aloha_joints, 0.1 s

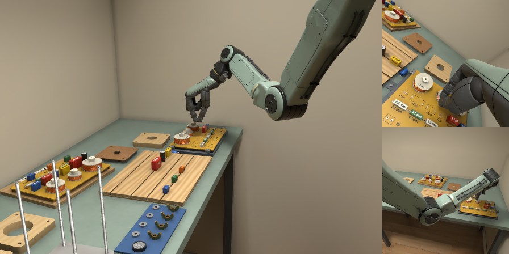R joints 44 28 84 29 -87 -47, 597 -350 104, 0 1 -100, 99 13 1, 0, tips 20 48 148, 23 63 150, 8 52 88, -13 49 78. Torso joints 669. Camera 57 906 503, 39 -87 -30, -91 -41 -1
[0.773, 0.484, 1.466, 0.503, -1.522, -0.818, 0.00, 0.020, 0.048, 0.148, 0.023, 0.063, 0.150, 0.008, 0.052, 0.088, -0.013, 0.049, 0.078, 0.669]

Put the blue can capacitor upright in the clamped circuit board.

[0.771, 0.482, 1.468, 0.500, -1.520, -0.817, 0.00, 0.020, 0.051, 0.148, 0.023, 0.059, 0.149, 0.008, 0.052, 0.086, -0.013, 0.048, 0.076, 0.669]
